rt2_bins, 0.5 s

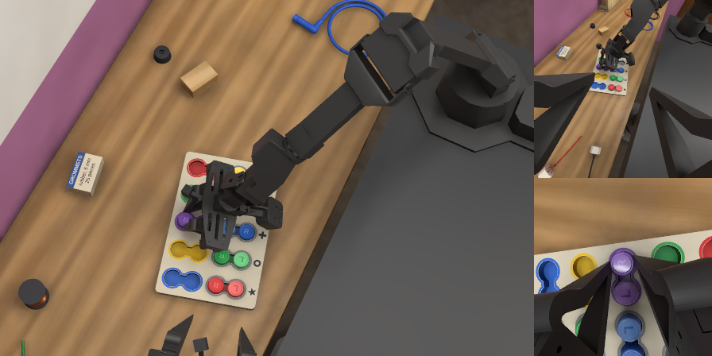R 417 -62 768, 49 19 -85, 38 -92 1, 26. L 256 146 1045, 23 -78 -58, -97 -22 -9, 66. Camera 117 366 2234, 13 -35 -93, -90 -43 3

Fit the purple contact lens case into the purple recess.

0 130 129 125 130 126 127 192 128 128 128 128 128 128 0
